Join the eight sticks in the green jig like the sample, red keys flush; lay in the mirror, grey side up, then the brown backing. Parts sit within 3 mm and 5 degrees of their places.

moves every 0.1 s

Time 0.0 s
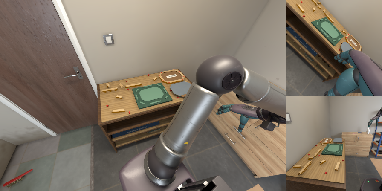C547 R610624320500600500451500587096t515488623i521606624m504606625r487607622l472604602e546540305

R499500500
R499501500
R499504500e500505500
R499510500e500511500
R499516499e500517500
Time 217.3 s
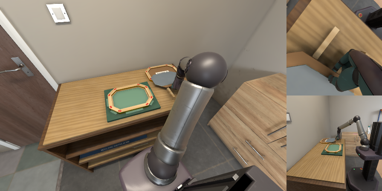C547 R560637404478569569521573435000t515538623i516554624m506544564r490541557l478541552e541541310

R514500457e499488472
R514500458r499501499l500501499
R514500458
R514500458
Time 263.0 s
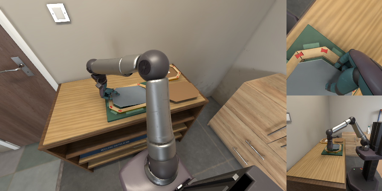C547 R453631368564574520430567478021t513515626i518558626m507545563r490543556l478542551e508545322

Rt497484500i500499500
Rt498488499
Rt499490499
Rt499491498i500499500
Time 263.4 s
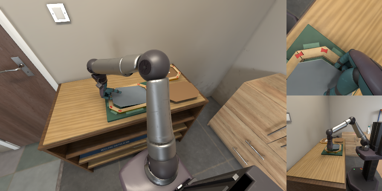C547 R453631368564574520429567478038t510498625i518558626m507545563r490543556l478542551e508545322

hold
hold
R503499500497500509500i500499500
R504499500494500518500
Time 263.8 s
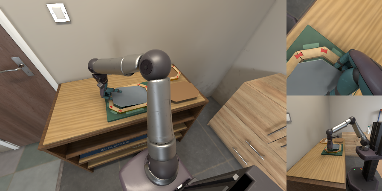C547 R453631368560578519426563476042t510494624i518558626m507545563r490543556l478542551e509545322

R504499500493500521500i500500499
R503499500494500519500i500500499
R500500500495500517500i500499500
R497500499495500517500i500500501
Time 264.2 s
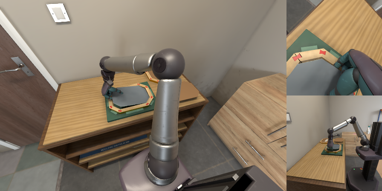C547 R452632368540591513414542472043t510494624i518559626m507545563r490543556l478542551e519544321

R494500498496500512500i500499500
R492499497
R491499496i500500499
R492499496
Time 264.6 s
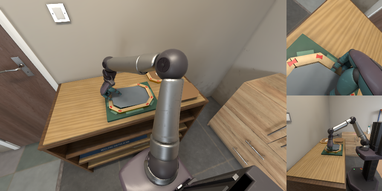C547 R449632367533594510411534471043t510494624i518559626m507545563r490543556l478542551e521545322

R493498497
R494497497i500499500
Rt500499500
Rt499497499
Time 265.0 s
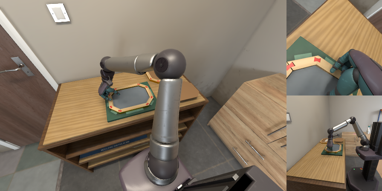C547 R447631367533594510411534471044t510493624i518559626m507545563r490543556l478542551e520545323

Rt499497499
Rt499497499
hold
R501498500t506508501i497505499m499499511r500497510l501497509
R501488499t506516502
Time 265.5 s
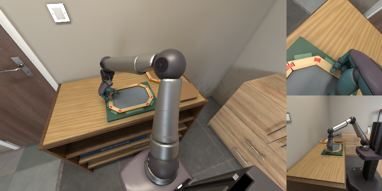C547 R447631367533594510411534471045t510491623i518559626m507544565r490542558l479540553e520545323

R505477500t505515501
R520475503501500497500t502513500i499502500
R539481506502501494500t500511500
R557491510503501491500t500513500
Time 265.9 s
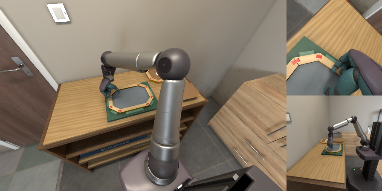C547 R453624368536593511412537472029t515510624i515564625m506544574r490540566l479539560e522542318

R568499511503501489500t500513500e517491481
R573503512503500488500t500513500e517492483
R575504513503500487500t500512500
R575504513503500487500t500503499i500495499l500501499
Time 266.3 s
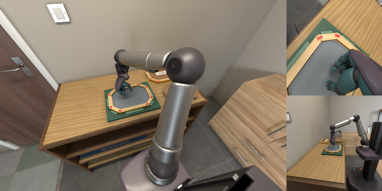C547 R478624372548586514417550474013t515525624i515564625m506544574r490540566l479539560e528539311

R575505513503501487500t500503500i499500500l500501500
R575505512504501487500t500505499i500496499
R575505512504501487500t501513497i502490497m500500497r500500497l500500498
R574505512503500487500t500502500i500499500m500500501r501500500l500499500
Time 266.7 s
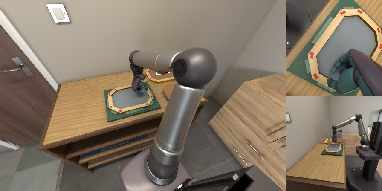C547 R505626377561577517426564477004t515532623i516559624m506544573r490540565l479539559e531537306

R573505512503500488500i499505501m500500501r500500501
R566504511503500489500
R555504509503501490500e509502499
R538507506502500493500
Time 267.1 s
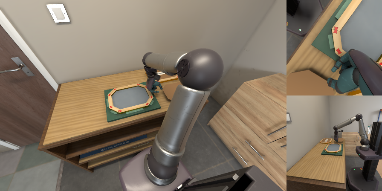C547 R529627382571567519435574480007t515530624i515563625m506544574r490540566l478538559e534537304

R523510503501500496500t500499500
R511508501
hold
hold
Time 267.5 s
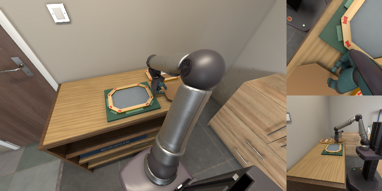C547 R535630383574565520438576481008t515530624i515563625m506544574r490540566l478538560e535537306

hold
hold
hold
R499499499
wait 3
R501503499
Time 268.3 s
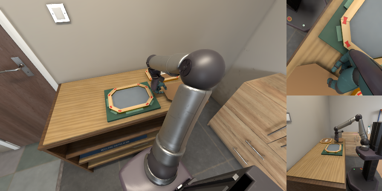C547 R535630383574565520438576481008t515530624i515563625m506544574r490540566l478538560e535537306

R502507499501500500500
R503511498
R504514498502500500500
R506515499
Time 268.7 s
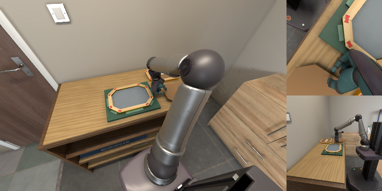C547 R535633383574565520438576481008t515530624i515563625m506544574r490540566l478538560e536538306

R509515501502499500500
R511511501
R512507502
R511503502
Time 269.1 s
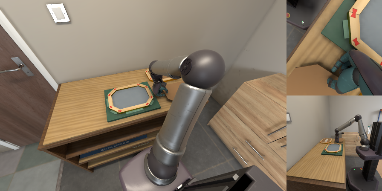C547 R539638383573564522438577482008t515530624i515563625m506544574r490540566l478538560e537539307

R509501502
hold
hold
hold
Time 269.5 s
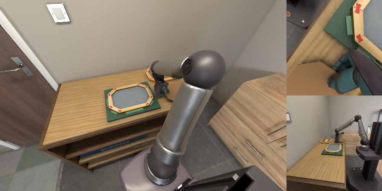C547 R541638384573564522438577482008t515530624i515563625m506544574r490540566l478538560e538539308

hold
Rt500504500i500497500
hold
Rt500504500i500497500
Rt500504500i500496500
hold
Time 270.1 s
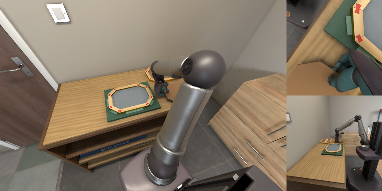C547 R541638384573564522438577482002t515534624i516560625m506544574r490540566l478538560e538539308

Rt500503500i500496500
Rt500499500i501496500
Rt500501500i500499500
Rt501510497i502491497m500500498r500500498l501501499
Rt502520492i503483492m500500497r500500497l501501497
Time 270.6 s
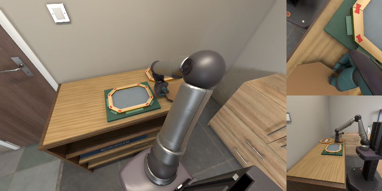C547 R541638384573564522438577482000t515536624i516556625m506544574r490540566l479539559e538539308

Rt503525489i504478489m500500497
Rm500500497r500500497l501500497
R499495499m500500497r500500497
R497487498t502522491m500500497l500500498
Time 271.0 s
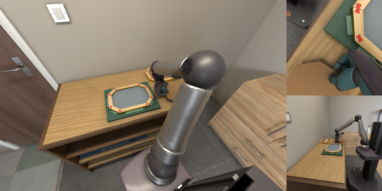C547 R541638384574564522439577482000t516539623i517554624m506544570r490540562l479539556e537539308

R490480498m500500497r500500497l500500498
R480478498
R466483499m500500497r500501497l500501498
R454490500500499500500
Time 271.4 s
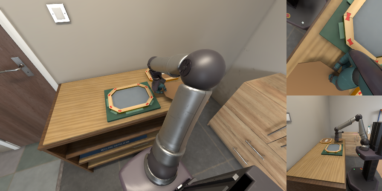C547 R535631384574564522439577482000t516540623i517554624m506544567r490540559l479540553e535537305

R445496500500498500500m500500497r500501498l500501498
R442499499500498501500
R442500499501498501500e488505516
R442500498m500501498r500501499l500501499
